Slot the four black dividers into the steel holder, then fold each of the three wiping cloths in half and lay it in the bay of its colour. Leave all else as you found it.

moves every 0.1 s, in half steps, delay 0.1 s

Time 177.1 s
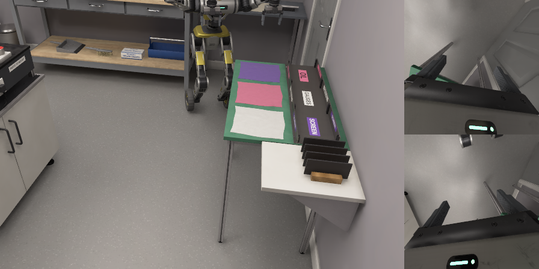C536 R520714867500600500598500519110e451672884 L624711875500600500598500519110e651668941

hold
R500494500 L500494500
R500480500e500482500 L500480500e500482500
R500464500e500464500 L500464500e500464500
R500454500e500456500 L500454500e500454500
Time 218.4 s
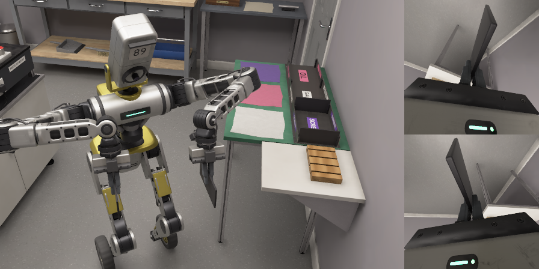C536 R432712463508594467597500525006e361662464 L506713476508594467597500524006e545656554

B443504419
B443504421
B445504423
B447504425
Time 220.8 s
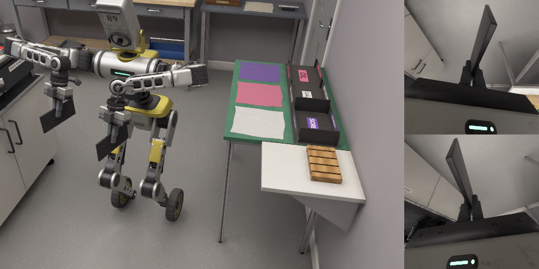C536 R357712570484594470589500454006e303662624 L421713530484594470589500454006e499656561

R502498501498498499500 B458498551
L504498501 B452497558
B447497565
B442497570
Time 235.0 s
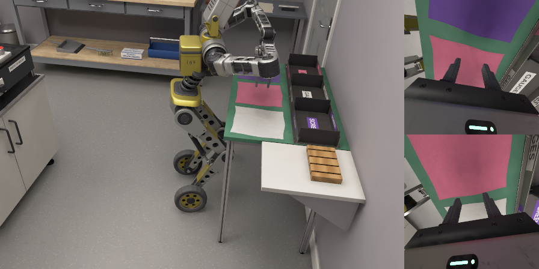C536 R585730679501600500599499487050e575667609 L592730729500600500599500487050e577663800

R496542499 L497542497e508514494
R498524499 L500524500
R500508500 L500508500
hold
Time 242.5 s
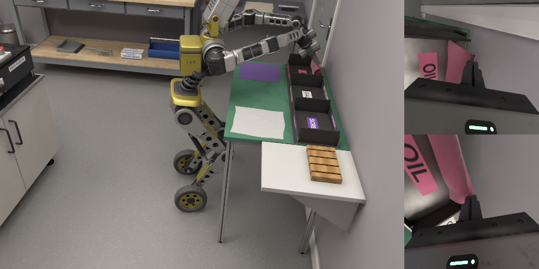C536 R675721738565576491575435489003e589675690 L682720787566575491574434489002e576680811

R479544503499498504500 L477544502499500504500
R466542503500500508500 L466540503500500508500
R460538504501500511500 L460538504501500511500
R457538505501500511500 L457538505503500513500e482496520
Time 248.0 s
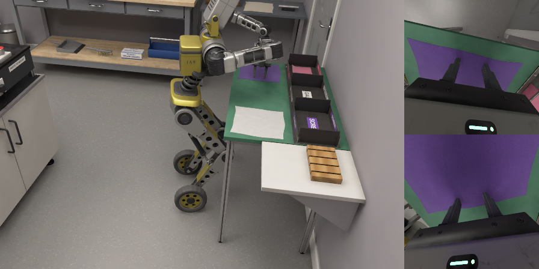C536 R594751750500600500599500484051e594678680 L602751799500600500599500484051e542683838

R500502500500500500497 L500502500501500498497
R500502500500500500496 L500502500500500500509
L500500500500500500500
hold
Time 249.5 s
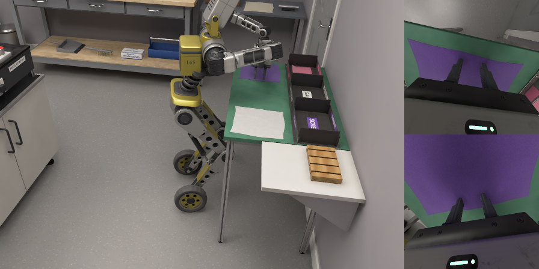C536 R593752750500600500599500484040e594679680 L602752799500600500599500484040e542683838

R502504501500500500490 L500508500498500499490
R502504501500500500490 L500508500500500500490
R501504502500500500490 L501508502500500500490
R502504501500500500490 L502508501500500500490
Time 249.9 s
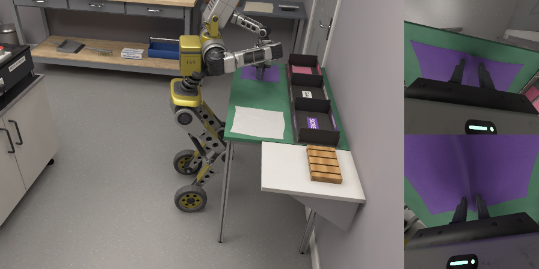C536 R593752750500600500599500484021e594679680 L602752800500600500599500484022e542683838

R500504500500500500490 L500508500500500500490
R502504501500500500494 L502508501500500500490
R502504501500500500494 L501508502498500499490
L502508501498500499493
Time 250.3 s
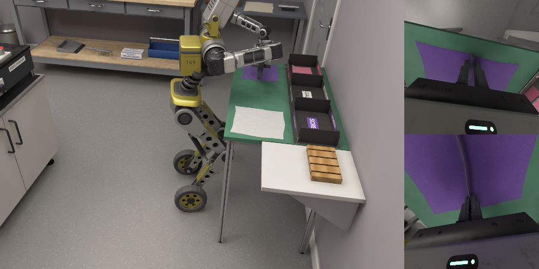C536 R593752750500600500599500484003e594679680 L602752799501600500599500484012e542683838

R501504498 L500506500500500500494
R501500498 L501504498
R501494498 L500498500
R500480500500500500495 L498482499
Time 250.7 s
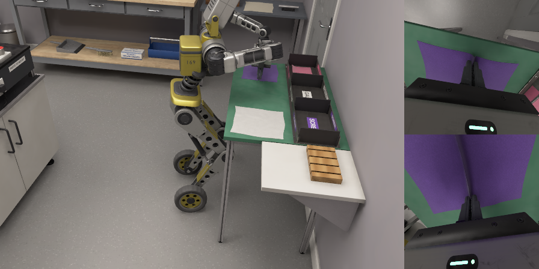C536 R593752750500600500599500484003e594679680 L602752800501600500599499484003e542684838

R500464500 L500466500
R501456498 L500456500
R502458501 L500458500
R500474500 L500474500
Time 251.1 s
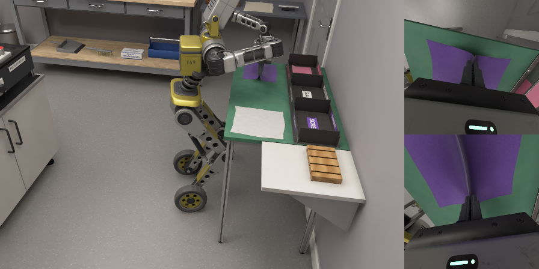C536 R593744750500600500599500484002e594675679 L602744799501600500599499484003e541682838

hold
hold
hold
R501484496 L499484496
R501462490500498500500 L497462489
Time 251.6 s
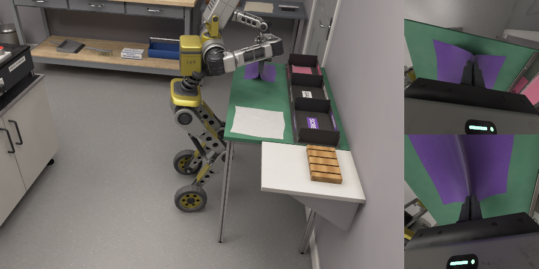C536 R593742750500600500599500484002e593674679 L602742799501600500599499484003e541681838

R499440481 L496438482500498500500
R499426479500498500500 L495424480e506470493
R500420477 L494420478501498502500
R500422477498498501500 L494422478
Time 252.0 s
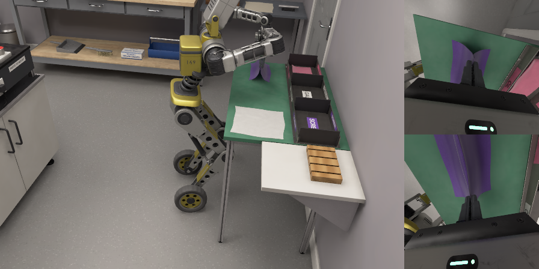C536 R594730747500600501599500485002e593667675 L601730796501600500599499485003e542677837

R498438483 L496438482499498502500
R499458489500498500500 L497458489
R500480494 L499478496
R501494498
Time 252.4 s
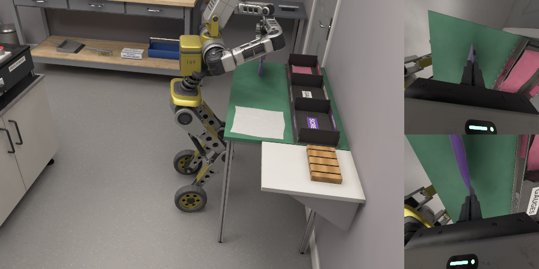C536 R593716743500600500599500487002e592661671 L600716792500600500599500486003e544673836

L500500500
hold
hold
hold
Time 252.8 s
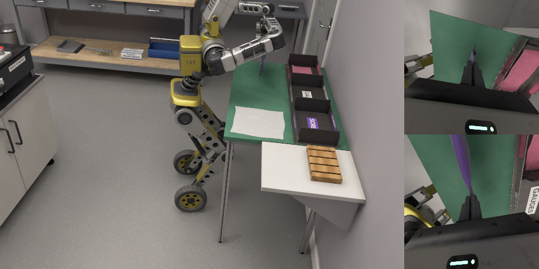C536 R593715743500600500599500487002e591661670 L600715792499600500599501486003e544672835

hold
hold
hold
B500500497
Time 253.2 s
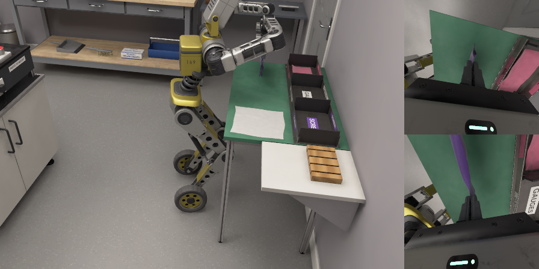C536 R594715743500600500599500487002e591661670 L600715792499600500599501486003e544672835

B500500488
B501500473
R501500498 L501500498 B501500457
L503500497 B502500445
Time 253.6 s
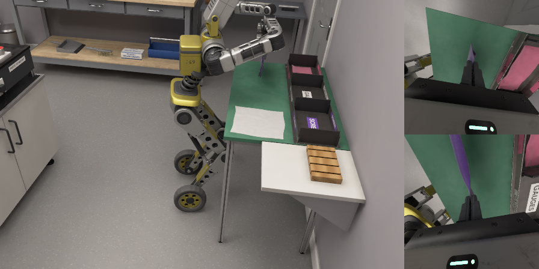C536 R595715739500600500599500483002e590661667 L603715789500600500598500482003e549672834

B502500436
R501500498 B502500432
B502500431
B503500435
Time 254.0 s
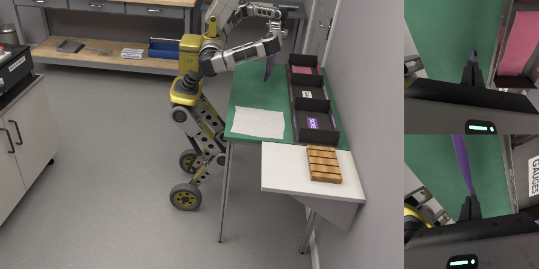C536 R599716722500600500594500465002e581661652 L617715769499600500593501464003e572672824

B502500443
B502500455
B501500469
L499500502 B500500485
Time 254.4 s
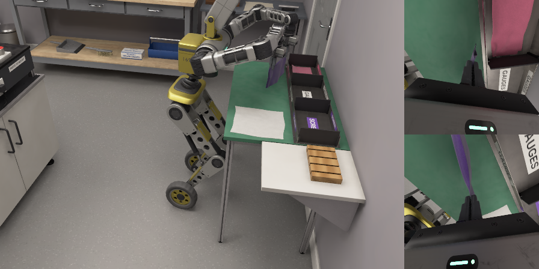C536 R600716705500600500586500449002e570661640 L626715748499600500586501448003e591672810

R499500502 L499500504
hold
hold
hold
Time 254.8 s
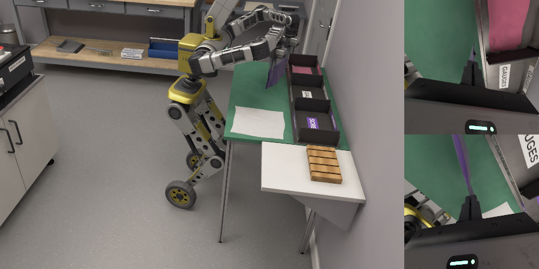C536 R600715703500600500585500447002e568661638 L627715746499600500584501446003e593672809

hold
hold
hold
hold
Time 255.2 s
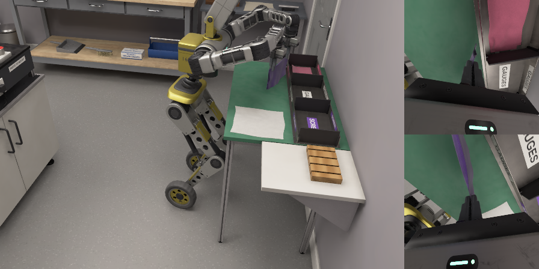C536 R600715703500600500585500447002e568661639 L627715746499600500584500446003e593672809

hold
R502498478501498498500 L497500481501498498500
R503498451499494498500 L493498455499494498500
R504498422499492498500 L488496429499490496500
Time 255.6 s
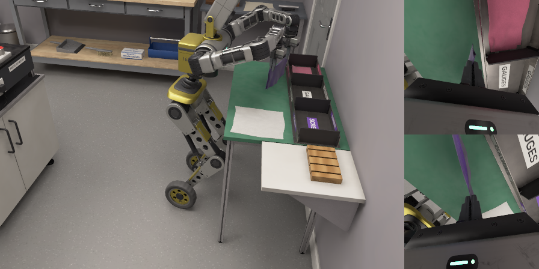C536 R600715702500600500585500447002e568661637 L626715744500600500585500447003e594672808

R506496406497488495500 L486496412497488495500
R507494396498486493500 L486496403498488493500e532470434
R505494394497488495500 L485494401498488493500
R505496394497488495500 L484494403498486493500
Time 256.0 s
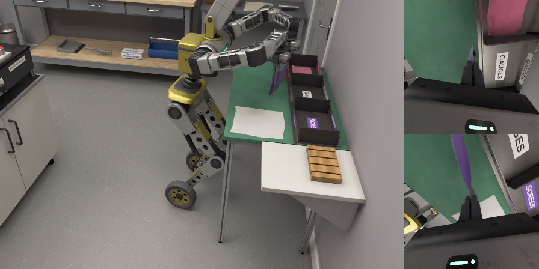C536 R602715682504600499589496455002e562661621 L624715726504600499589496454003e601667795

R505496394497488495500 L484496403497486495500
R507494394496488493500 L484496403495488495500
R507494394496486493500 L485494401496488493500e511478412
R507494394497486495500e445510448 L486494403498486493500e506478408
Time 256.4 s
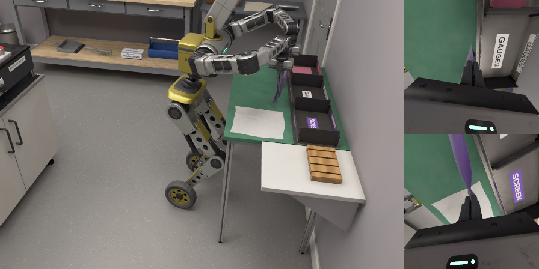C536 R603714659509600498593491463002e551664606 L621714705509600498593491463003e607663777

R505496394497488495500e444510454 L486494403498486493500e502482407
R507494394498488493500e447512459 L484496403496488493500e495488408
R507494394498486493500 L484496403496488493500e488490404
R507494394498486493500 L485494401497488495500e482494404
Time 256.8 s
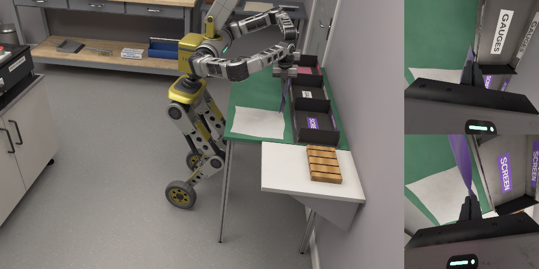C536 R605712636514599497595486473002e539667595 L618712683514599498595486473003e608659757

R509496397496488493500 L488494404496488493500e476496405
R520496400495488488500 L502496407495488488500e472500412
R539496407496490484500 L523496413494488482500
R571498428495492474500 L557500432495492474500
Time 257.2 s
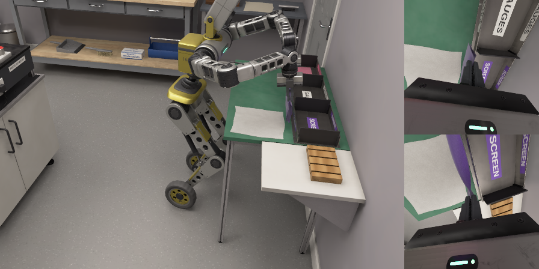C536 R608711613520598497596479483002e530670589 L616711662520598497596480483003e603658736

R597502453493496465500 L590502456495496465500
R610502473492498461500 L610502473494500461500e491508479
R612500482494500461500 L614502483494500461500e495510486
R607506487495500464500 L607506487493500465500e501518488
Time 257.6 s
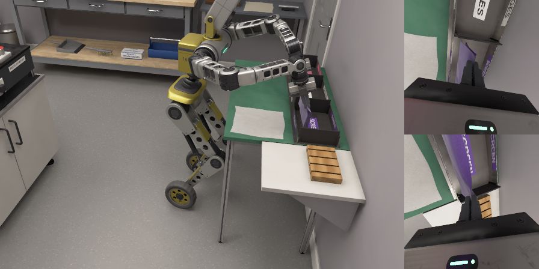C536 R627712601542591494590458488002e534674590 L633712651542591495590458488003e598660725

R598514491496500468500 L596514488496502470500e502526486
R583520493496500476500 L583520491496502476500
R568524493496500482500 L570526494496500482500
R557532496497500487500 L557534494499500487500
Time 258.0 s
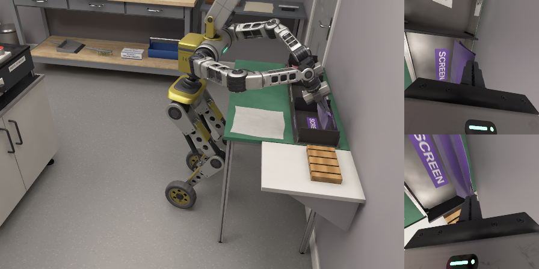C536 R647714598560579492579439489002e543678595 L654714648561579492578439490003e598666721

R546538498499500489500 L547540496500500492500
R518542501 L521544499
R493542504502500501500 L495544505500500500500
R474540505502500507500 L474540505501500504500
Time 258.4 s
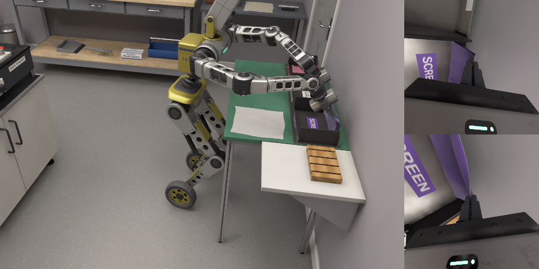C536 R656722597566575491574434490002e548683598 L663722647565575491575434490003e598674717

R463540507501500511500 L463540507502500509500
R459538508501500511500 L459538506501500511500e505496512
R457536507503500511500 L459536506501500513500
R459536506503500511500 L459534506501500513500
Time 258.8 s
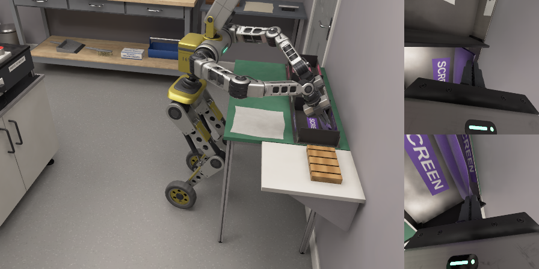C536 R649731598561579491578438490002e544686595 L656731648561578492578438489003e600674720

R461536506501500511500 L459536508503500511500
R459534506501500511500 L459534506503500511500
R459532506501500511500 L459532506501500511500
R461532506501500511500e482498491 L461532506501500511500e505506505
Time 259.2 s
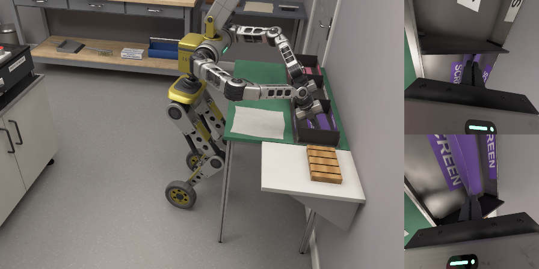C536 R640739599555583492583445489002e539687592 L647739649554584493583445489003e601675721

R461530506501500511500 L461532506501500511500e503504505
R464526505502500509500 L464528505502500509500e501504502
R470524504502500509500 L470522504500500506500e502504501
R482514504 L482514504501500504500
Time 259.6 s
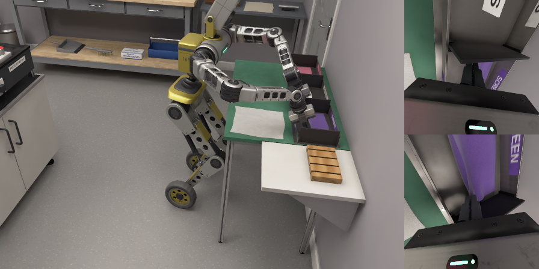C536 R632745601549587493586451488002e535687589 L638745650548587493587451488003e602677722

hold
hold
hold
R500500500
R500500500500500500518 L500500500500500500517
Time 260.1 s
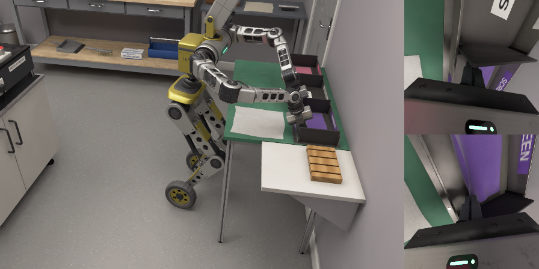C536 R629747601546588494587453488002e534688589 L636747651547588494587453488003e602677722

hold
hold
hold
R496492501 L496492501
R487476501 L487476501
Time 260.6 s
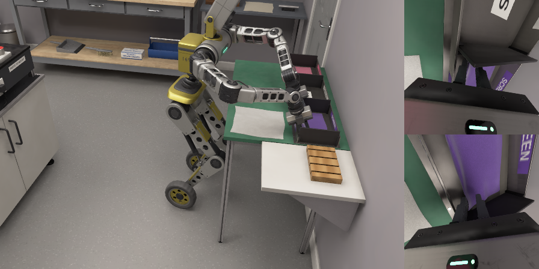C536 R629747601546588494587453488020e534688589 L636747651547588494587453488020e602677722

R479460503 L479460503
R474454504501500502500 L472452503501500502500
R467446506502500509504 L467446506501500511504
R457436507503500519500 L459436508503500519500
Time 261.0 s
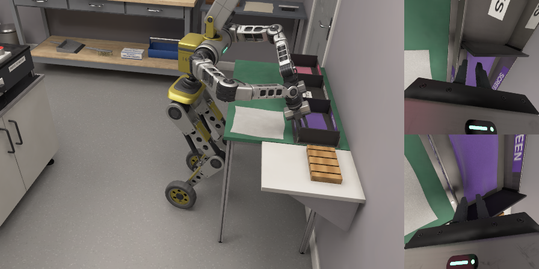C536 R625740601546589494588454488020e530685587 L632740651546588494588453488020e602672724

R446428508503500528505 L446430508504500526506e495464511
R437426510504500532500 L436426508504500532500e494466509
R425438511506500533506 L427438510506502533506e494474507
R410460511505502528500 L416460513505502528500
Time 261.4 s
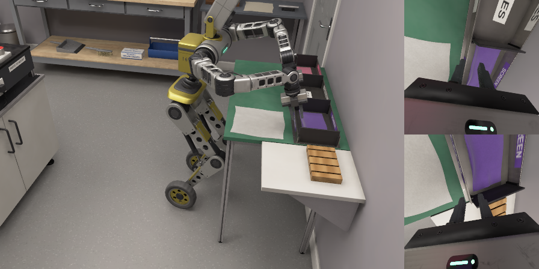C536 R614725603530595496595470487029e528678587 L620725652529596496595471487030e601665727

R399482513504504524507 L406482512505504522506
R395496514505504522500 L404496512503504519500
R395506514503504519505e440502486 L406506510504504518506e498498499
R399514513504506518500e437506487 L408514511504504516500e497500495
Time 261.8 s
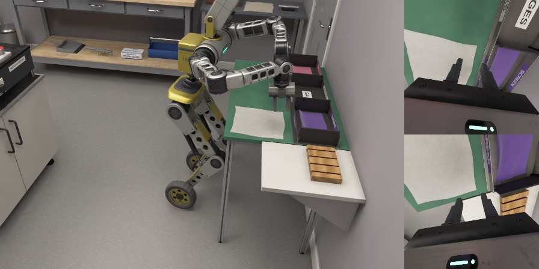C536 R593719606512599498598488484042e519676584 L601719655512599498598488484042e601662728

R414524510504504516500 L421524508503504513500e500508494
R440538509503502511500 L445538506501502511500e502516492
R464550505500502506500 L470550504502502507500
R483556502501502504500 L485556502
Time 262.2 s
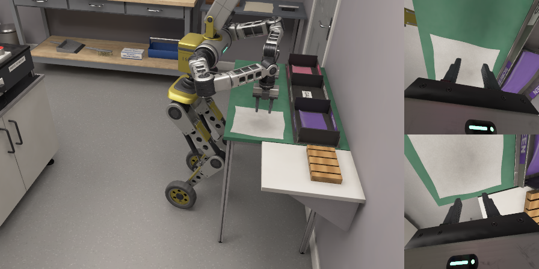C536 R575724608502600500598498482047e507678582 L584724657502600500598498481048e601664727

R492554500501500502503 L494554500499500502500
R498548499 L500546500
R499532502 L500532500
R499514502
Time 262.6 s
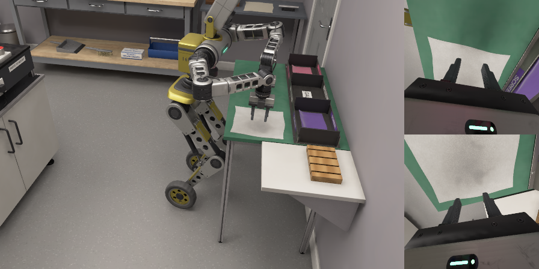C536 R572735608500600500598500481050e505682581 L582736657500600500598500481048e602670725

hold
hold
hold
hold
R501518498 L500518500
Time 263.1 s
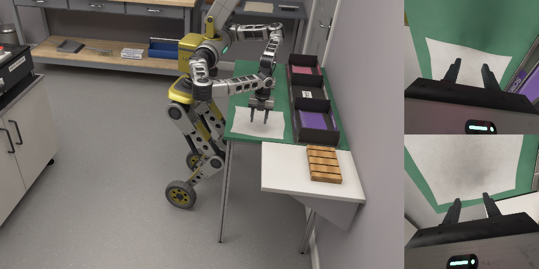C536 R572737608500600500598500481050e505683581 L582737657500600500598500481048e603671725

R501536496 L501536498
R503548495 L501548496
R501550496 L501550496e499520489
R501546496 L501546496
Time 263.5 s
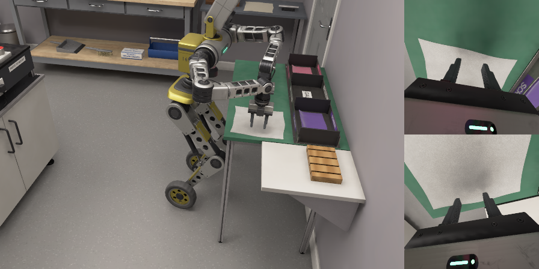C536 R573745607500600500598500481050e505684581 L582745656500600500598500481048e603674724

R501538496 L501538496
R502522499 L501522498
R500506500 L500508500
R500500500500500500497
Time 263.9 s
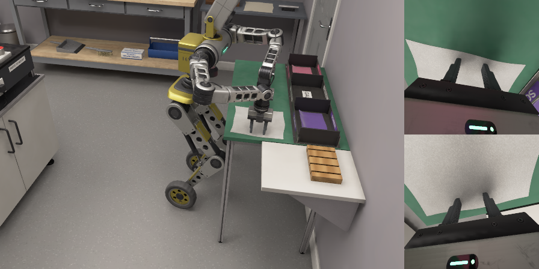C536 R573752607500600500598500481050e506686581 L582752656500600500598500481048e603678722

hold
hold
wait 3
R500502500500500500503 L500504500
R500504500
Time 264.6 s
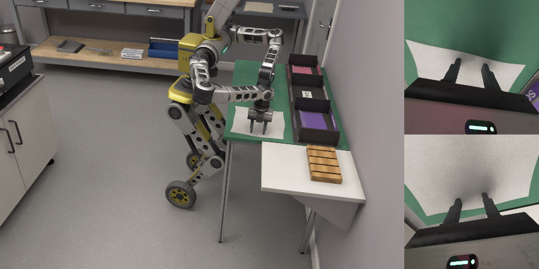C536 R573752607500600500598500481048e506686581 L582752656500600500598500481048e603678723

L500504500
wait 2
R499504502500500500490 L499506502500500500490
R499504502500500500490 L499506502500500500490
R500504500500500500490 L502506501500500500490
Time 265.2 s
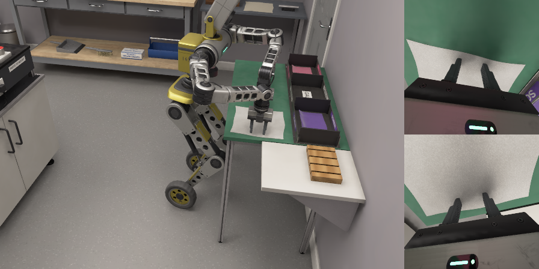C536 R573752607500600500598500481040e506686581 L582752656500600500598500481039e603678723

R500504500500500500490 L502506501502500501490
R500504500500500500490 L502506501502498501490
R501504502 L499504502500500500490
L500504500500500500490
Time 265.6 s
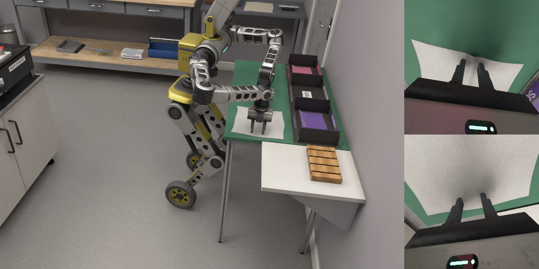C536 R573752607500600500598500481040e506686581 L582752656500600500598500481028e603678722

R500504500 L500506500500500500490
R500504500502498501490 L500506500500500500491
R500504500502498501490 L499504502500500500495
R500504500500500500490 L500506500500500500495
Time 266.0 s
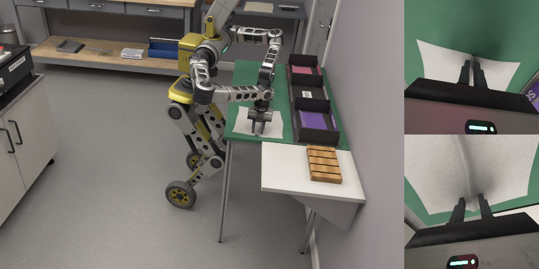C536 R573752607500600500598500482021e506686581 L582752656500600500598500481010e603678723

R501504498500500500490 L500504500
R499500498500500500494 L500502500
R499494498500500500494 L500496500
R500480500500500500495 L500480500
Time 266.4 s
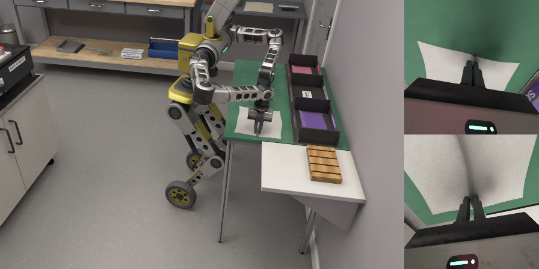C536 R573752607500600500598500482003e506686581 L582752656500600500598500481003e603678723

R500464500 L500464500
R500456500 L500456500
R500458500 L500458500
R500474500 L500474500
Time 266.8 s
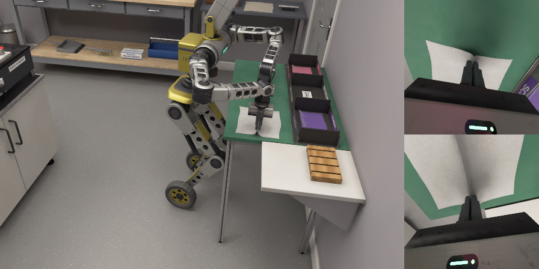C536 R573745607500600500598500482002e505685581 L582745656500600500598500481003e603675724

hold
hold
hold
R502480507 L500478506
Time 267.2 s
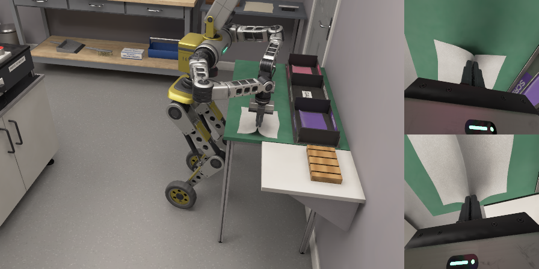C536 R573742607500600500598500482002e505684581 L582742656500600500598500481003e603674724

R505454514500498500500 L501454513502498501500e500470515
R507428520500496500500 L501428521500494500500e500456523
R510414525500496500500 L501414527500494500500e500452531
R515412537501496498500 L508412539501496498500e503452542
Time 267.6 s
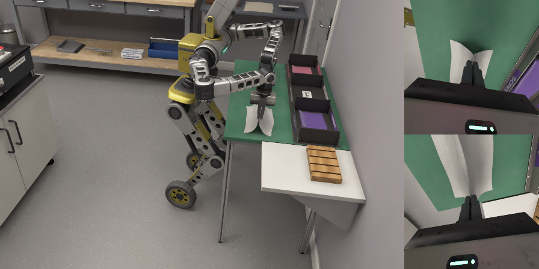C536 R574730610500600500599500483002e507682582 L582730659500600500599500484003e603668727

R522422551499496498500 L515422554501496498500e508458556
R535446571499496496500 L529444572501496496500e515468574
R545468588500498494500 L541466587500498492500e518480588
R549482596498500491500e575466528 L547482595500500492500e517488600
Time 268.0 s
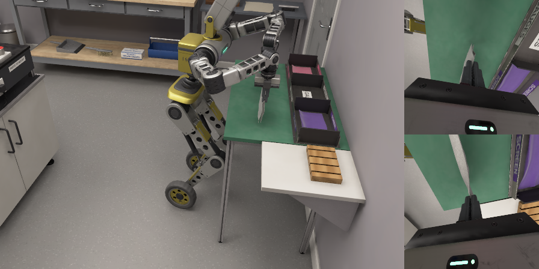C536 R580716623503600499599497486002e517675584 L587715673503600500599497487003e604659739

R551490596499500489500e576468535 L551490598500500492500
R551494596501500490500 L551494596499500489500
R551494596501500490500 L551494596499500489500
R551492596499500489500 L551494596500500492500
